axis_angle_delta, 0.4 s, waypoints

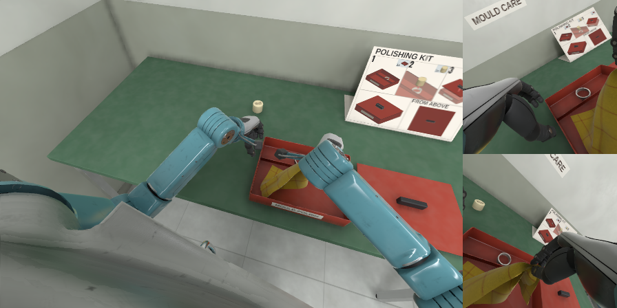R 498 -34 197, 22 -4 -97, 96 -19 23, 0, tips 14 40 123, 24 52 126, 6 59 124. L 493 152 168, 13 -28 -95, -99 -14 -10, 55, tips 15 -12 124, 21 -82 126, 4 -81 125. Base. Camera 94 33 676, 52 27 -81, 46 -89 0

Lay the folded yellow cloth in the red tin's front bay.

right position: 0.0 0.0 0.0; gripper: 0.0; thumb: 0.1 0.6 -0.2; index: -0.2 -0.7 -0.3; middle: 0.0 -0.1 -0.1
left position: -4.4 -2.2 -3.4; rotation: -0.67 0.31 0.67 26.5; gripper: 5.6; thumb: 0.0 0.0 0.0; index: 0.0 0.0 -0.1; middle: 0.0 -0.1 0.0
base: 0.0 0.0 0.0
